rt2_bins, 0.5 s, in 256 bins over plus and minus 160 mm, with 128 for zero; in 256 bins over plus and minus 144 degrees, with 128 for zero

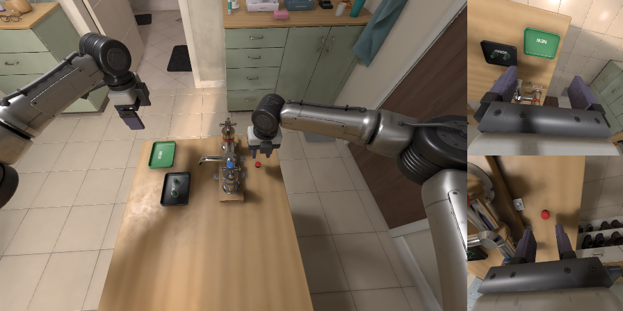R 573 -116 91, 0 0 -100, 0 -100 0, 36. L 656 249 207, 0 0 -100, 100 1 0, 90. Base. Camera 231 -4 591, 55 -3 -83, -6 -100 0

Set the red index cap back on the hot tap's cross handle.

0 128 128 101 128 128 128 158 128 128 128 128 128 128 12 128 128 128
